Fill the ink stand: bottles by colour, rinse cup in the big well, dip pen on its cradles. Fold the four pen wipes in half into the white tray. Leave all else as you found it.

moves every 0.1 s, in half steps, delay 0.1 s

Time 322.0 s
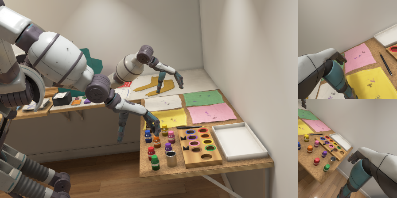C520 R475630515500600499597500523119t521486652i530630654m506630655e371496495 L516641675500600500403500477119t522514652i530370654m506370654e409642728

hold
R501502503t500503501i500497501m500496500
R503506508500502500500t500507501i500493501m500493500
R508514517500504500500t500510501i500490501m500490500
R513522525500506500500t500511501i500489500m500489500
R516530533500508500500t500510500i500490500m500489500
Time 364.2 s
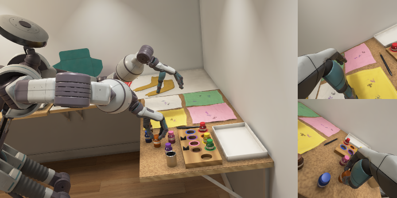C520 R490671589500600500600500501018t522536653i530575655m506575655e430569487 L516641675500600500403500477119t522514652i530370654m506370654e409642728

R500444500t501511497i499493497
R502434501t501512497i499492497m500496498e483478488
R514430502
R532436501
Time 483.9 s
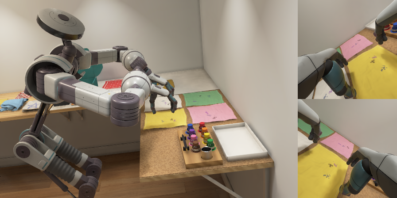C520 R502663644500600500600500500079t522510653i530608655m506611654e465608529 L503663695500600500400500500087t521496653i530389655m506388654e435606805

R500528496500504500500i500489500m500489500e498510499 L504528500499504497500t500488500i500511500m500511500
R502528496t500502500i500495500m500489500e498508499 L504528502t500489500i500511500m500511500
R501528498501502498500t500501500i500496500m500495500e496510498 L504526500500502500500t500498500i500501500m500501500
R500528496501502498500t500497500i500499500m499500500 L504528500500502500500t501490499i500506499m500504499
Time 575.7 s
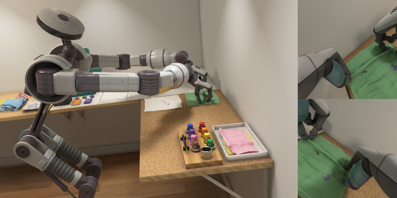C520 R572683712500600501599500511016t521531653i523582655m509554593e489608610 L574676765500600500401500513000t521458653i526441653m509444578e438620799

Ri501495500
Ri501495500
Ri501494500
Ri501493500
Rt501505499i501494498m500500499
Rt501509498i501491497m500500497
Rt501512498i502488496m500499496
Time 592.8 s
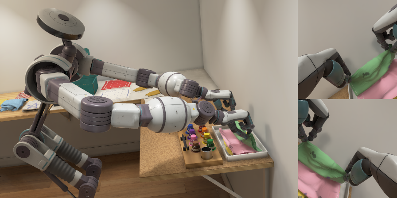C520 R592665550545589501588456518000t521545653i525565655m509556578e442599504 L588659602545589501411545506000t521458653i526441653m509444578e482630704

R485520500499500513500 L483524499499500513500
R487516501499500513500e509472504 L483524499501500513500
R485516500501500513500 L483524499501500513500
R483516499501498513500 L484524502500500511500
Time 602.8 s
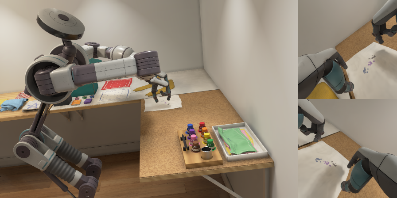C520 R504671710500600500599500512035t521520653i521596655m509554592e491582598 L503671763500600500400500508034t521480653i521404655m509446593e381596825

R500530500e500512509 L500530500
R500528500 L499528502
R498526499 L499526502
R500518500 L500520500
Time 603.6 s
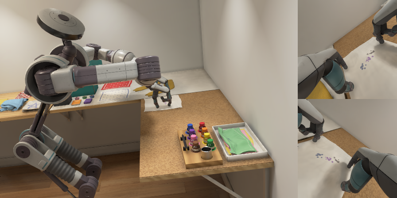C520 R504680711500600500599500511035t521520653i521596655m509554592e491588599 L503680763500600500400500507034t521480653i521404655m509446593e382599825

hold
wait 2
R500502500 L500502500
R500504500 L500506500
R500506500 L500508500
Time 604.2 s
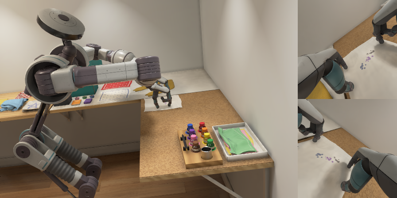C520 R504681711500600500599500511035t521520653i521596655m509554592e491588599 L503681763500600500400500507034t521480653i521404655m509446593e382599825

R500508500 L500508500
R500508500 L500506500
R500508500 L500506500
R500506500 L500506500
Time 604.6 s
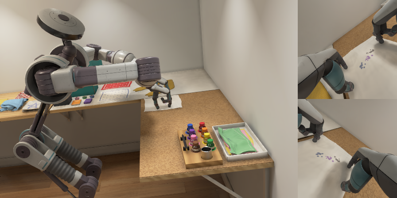C520 R504682711500600500599500511035t521520653i521596655m509554592e491589599 L503682763500600500400500507034t521480653i521404655m509446593e382600825

R500506500 L500508500
R500506500 L500508500
R500508500500502500500 Lt501501500
hold
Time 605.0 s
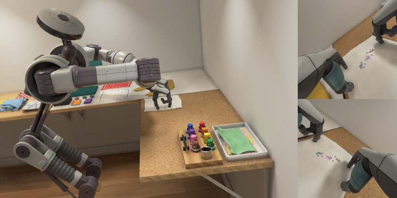C520 R504683711500600500599500511035t521520653i521596655m509554592e491590599 L503683763500600500400500507034t521480653i521404655m509446593e383600825

Ri500501500
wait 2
Rt501504500i501497500 Lt501497500i500504500
Rt501505500i501495500 Lt501495500i501505500
hold
Li500505500
Rt500505500 Lt500496500i500505500
Ri500495500 Li500506500
Lt500495500i501506500
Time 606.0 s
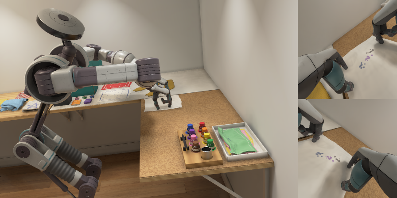C520 R504683711501600500599499510033t521521653i521595655m509554592e491590600 L503683763500600500400500507032t521478653i521406655m509446593e382600825

Rt500505500 Li501507500
Ri501494500 Li501507500
Rt501505500 Lt500494500i501508500
Li501509499
R500506500t501505500i501493500 Lt500495500i501510499
Rt500506500 Lt500494499i501510499
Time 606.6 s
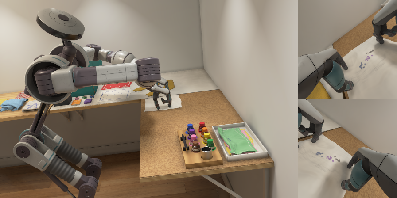C520 R505683711501600500599499510031t521523654i521594655m509554592e491590600 L504683763501600500400501507028t521476654i522409656m509446593e382600825

R500508500i501493500
Rt500505499i501492499 L502508501t501494500i501506500
Rt500506499i501491499 Li501506500
Ri501491499 Lt500497500i501506500
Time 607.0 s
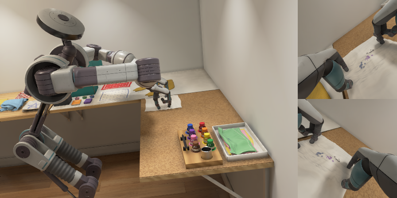C520 R505683711501600500599499510026t521526654i522592656m509554592e491590600 L504683763501600500400501507018t521471653i523417655m509446593e382600825

R498506499t500504500 Lt500495500i501508500
Rt500503500 Lt500494499i501509499
Rt500503500i501492499 Lt500495500i501510499
R497508501t500504500 Lt500495500i502511499
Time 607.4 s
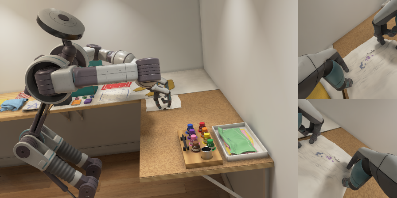C520 R505683711501600501599499510020t522531653i522590655m509554592e491590600 L504682763501600500400501507014t521468653i523420656m509446593e382600825

Ri501492500 Li502511499
Rt500504500 Lt500496500i502513498
R498508499t500505500i501493500 Lt500496500i502514498
Ri501490499 L496508500t500496500i502513498
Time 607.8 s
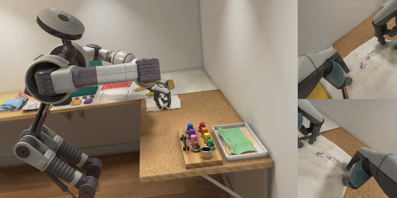C520 R505683711501600501599499510016t522534653i522587656m509554592e491590600 L504682763502600500400502507007t522462653i523423657m509446593e382600825

Rt499504500 Lt500496500i502513497
R496506500t500504500i502489499 Lt500496500
R496508500t500504500i502489499 L499508502t500496500
Rt500504500i501489499 Lt500499500i500503499
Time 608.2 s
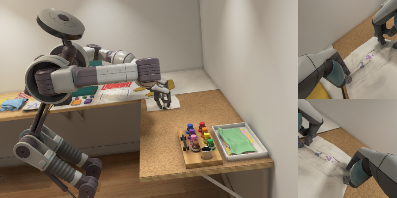C520 R505683711501600501599498510009t521539653i523583656m509554592e491590600 L503683763501600500400501507000t522457653i525437655m509446593e382600825

Rt500504500i501490499 Lt500495499i501507498m500500498
Rt500505500i502488499 Lt501492497i502510496m500501496
Rt500505500i502487499 L499506502t501491497i502511496
R496508498t500505500i502486498 Lm500500496
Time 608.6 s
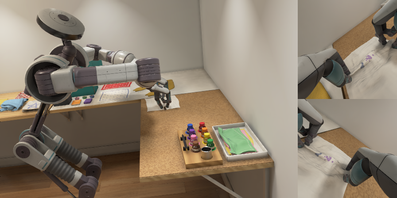C520 R505682711502600501599498510002t522544654i523579657m509554592e491590600 L503683763500600500400500507000t521457653i525437655m509446591e383600825

R496508500t500505500i502484497 Lm500500496
Rt500505500i502486497 L499508502m500500496
Rt500505500 Lm500500496
Rt500503499i501494498 Lm500500496
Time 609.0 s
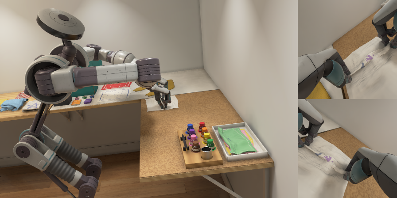C520 R505683711501600500599499510000t522548654i524569656m509554592e491590600 L503683763500600500400500507000t522457653i525437655m509446587e382600825

Rt500506498i502489497m500500499 Lm500500496
Rt501510496i503485495m500499496 Lm500500496
R500508500 Lm500499497
Ri502485495m500500496
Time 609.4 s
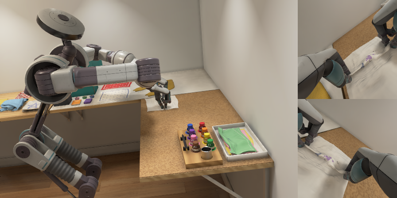C520 R505683711501600500599499510000t522549654i525569656m509554591e491590600 L503683763500600500400500507000t522457653i525437655m509447581e382600825

Rm500500496 Lm500498499
Rm500500496
R498506499m500500496 Lm500499499
Rm500500496
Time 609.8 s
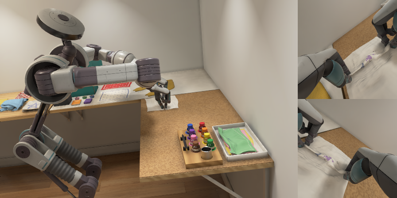C520 R505683711501600500599499510000t522549654i524569656m509554586e491590600 L503683763500600500400500507000t522457653i525437655m509445579e383600825

Rm500500496
R498508499m500500497
Rm500501497
hold
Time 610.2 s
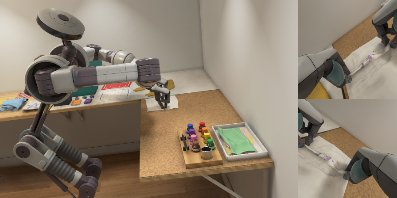C520 R505683711501600501599499510000t522549654i524569656m509554581e491590599 L503683763500600500400500507000t522457653i525437655m509444578e382600825

Rm500502498
hold
R498506499
hold
hold
R498508499
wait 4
R498506499
hold
R500508500
hold
hold
R498506499
hold
hold
hold
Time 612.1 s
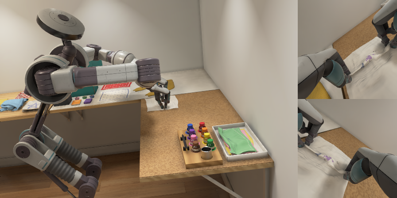C520 R505683711501600501599499510000t522549654i524569656m509556578e491590599 L503683763500600500400500507000t522457653i525437655m509444578e382600825

R498504499 L500504500
R498500499 L500500500
R500494500 L499496502
R500488500 L499490502
R500482500 L500482500
R498480499 L501478498
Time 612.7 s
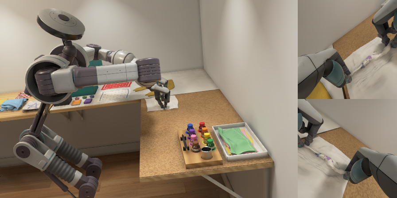C520 R505681711500600500599500510000t522549654i524568656m509556578e491590599 L503681763500600500400500507000t522457653i525437655m509444578e382600825

R500478500 L500476500
R500474500e500480496 L500474500
R500470500e500476496 L500470500
R500466500e499474497 L500466500
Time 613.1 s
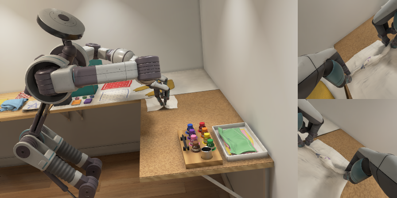C520 R505676711500600500599500510000t522549654i524568656m509556578e491587598 L504676763500600500400500507000t522457653i525437655m509444578e382598825

R500464500e499478497 L499464502
R500460500e499476497 L499462502
R498462499e500480491 L500462500
R500460500e499476493 L501458498
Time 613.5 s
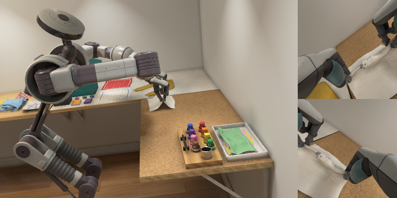C520 R504669711500600500599500510000t522549654i524568656m509556578e491582598 L503669763500600500400500507000t522457653i525437655m509444578e380595825

R502458501e498474495 L501458498
R500460500e498476495 L500460500
R500460500e497474497 L499460502
R500462500e497474497 L499460502
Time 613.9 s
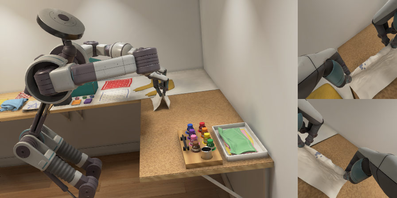C520 R505660710500600500599500510000t522549654i524568656m509556578e490577596 L504660763500600500400500507000t522457653i525437655m509444578e380593826

R500462500 L500462500
R498466499 L500466500
R500468500 L500468500
R500472500 L500472500
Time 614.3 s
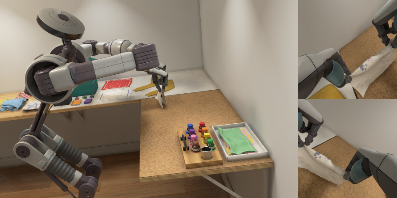C520 R504652710500600500599500510000t522549654i524568656m509556578e490573596 L503652763500600500400500507000t522457653i525437655m509444578e379591826

R500476500 L501476498
R500478500 L500478500
R500482500e499486497 L500482500
R500484500e496484500 L500484500
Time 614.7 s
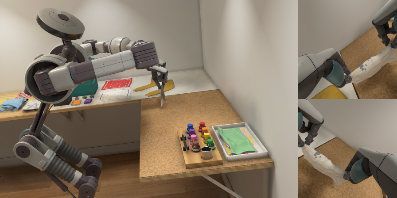C520 R504648710500600500599500510000t522549654i524568656m509556578e489570595 L503647763500600500400500507000t522457653i525437655m509444578e379591826

R500488500 L500488500
R500492500 L500492500
R500496500 L500496500
hold
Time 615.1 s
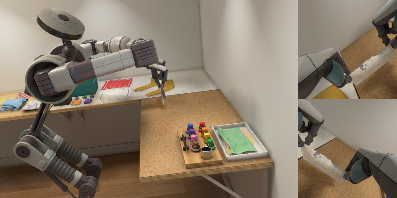C520 R504645710500600500599500510000t522549654i524568656m509556578e489568595 L503645763500600500400500507000t522457653i525437655m509444578e379591826

hold
hold
hold
hold
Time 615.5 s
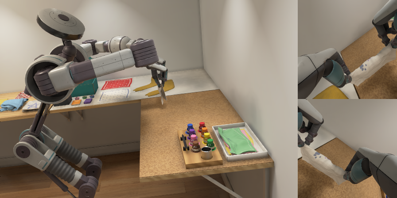C520 R504645710500600500599500510000t522549654i524568656m509556578e489568595 L503645763500600500400500507000t522457653i525437655m509444578e379591826

hold
R503500497 L503500497
R507500494 L507500494
R513498491501500498500 L511498490
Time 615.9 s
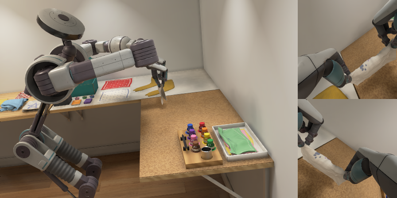C520 R505645710500600500599500510000t522549654i524568656m509556578e489568595 L504645763500600500400500507000t522457653i525437655m509444578e379591826

R517498486 L517498486501500498500
R520498480 L522498481
R523500478501498498500 L523498478
R529498474 L529498476499500497500
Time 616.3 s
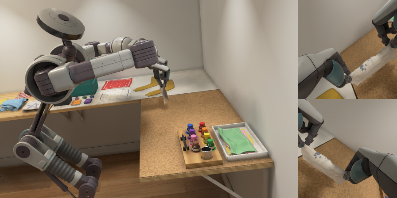C520 R508645707501600501599499510000t522549654i524568656m509556578e489568591 L507645759501600500400501507000t522457653i525437655m509444578e383595825

R533498471499500497500e496494470 L533498471500500496500
R537496466500500496500e495494467 L538498464
R541496463500500496500e494494464 L541496462502500496500
R548496458500500496500e493494457 L546496457
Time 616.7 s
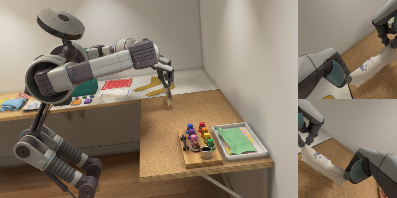C520 R514644702503600500599497511000t522549654i524568656m509556578e488568585 L513644754503600500400503507000t522457653i525437655m509444578e392602823

R552498453 L549498454500500496500
R554494452502500496500 L553496451500500496500
R556496449501502494500 L555496450501500494500
R556496449e489498456 L556496449
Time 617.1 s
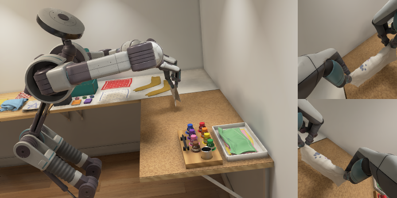C520 R525644692505600500599495511000t522549654i524568656m509556578e487567576 L523644745505600500400505507000t522457653i525437655m509444578e405611818

R558496449500500496500e488496457 L556496449501500494500
R558494449501500494500 L556496449e569526463
R556494449501500494500 L556496449501500494500e566520462
R556492449 L556492449
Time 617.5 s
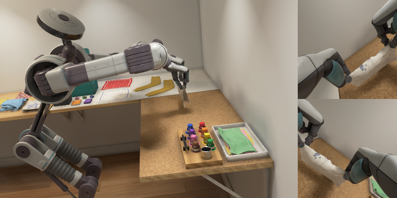C520 R538643681510600500599490511000t522549654i524568656m509556578e484568567 L537643733509600500401509507000t522457653i525437655m509444578e420619811

R555496450500500496500 L554496448501500494500
R556498449501500494500 L556496449501500494500
R558496449501500494500e488506464 L558496449501500494500
R556494449500500496500e488502468 L556496449
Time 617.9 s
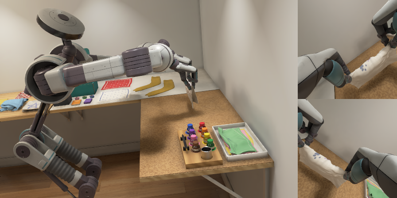C520 R550642670513599500599487511000t522549654i524568656m509556578e482569559 L548642722512599500401512507000t522457653i525437655m509444578e433623802

R556494449500500496500e489502471 L554496448501500494500
R555496450501500494500e489506471 L556496449501500494500
R558496449e488502473 L556496449501500494500
R556498449501500494500 L556496449501500494500
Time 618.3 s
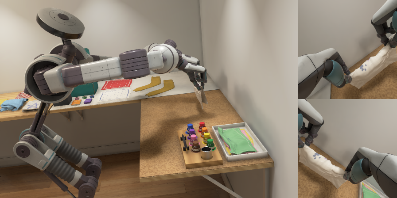C520 R561640660516599500598484511000t522549654i524568656m509556578e480569553 L560641712515599500401515507000t522457653i525437655m509444578e445625791

R556494449 L556494449
R556492449501500494500 L554494448501500494500
R554494448501500494500e490504478 L552496447501500494500e542498451
R550498443501500494500e489504475 L548498443499500493500e539500452
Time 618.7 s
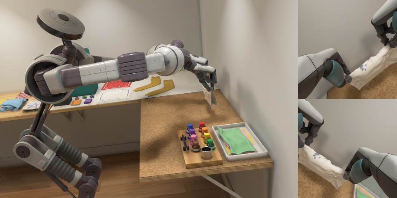C520 R573640649519598500598481511000t522549654i524568656m509556578e478571548 L572640701519598501402519508000t522457653i525437655m509444578e455626780

R545496439501500492500e485506469 L544496441500500491500e537502451
R537500433500500489500e482510463 L534500434500500489500e534508449
R529498430500500489500e479510460 L529500430500500489500e529510450
R526500428500500489500e476512456 L526500428500500489500e527510449
